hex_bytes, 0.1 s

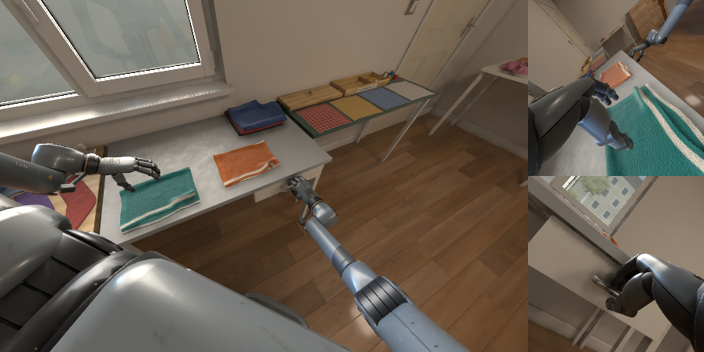R 138 688 504, -32 68 65, -30 -73 62, 23, tips 17 26 123, 25 66 124, 6 66 124, -14 68 121. L -433 503 391, 19 98 8, -86 20 -47, 80, tips 17 1 124, 28 -94 125, 6 -95 125, -17 -95 121. Base. Head 22 50. Camera 1371, 0 77 64, 100 0 0

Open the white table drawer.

800800800808803806C047FF80C7FC8008008008008008007FD7F38008008008008008008002B7800800800800800800800800800800800800800800800800800
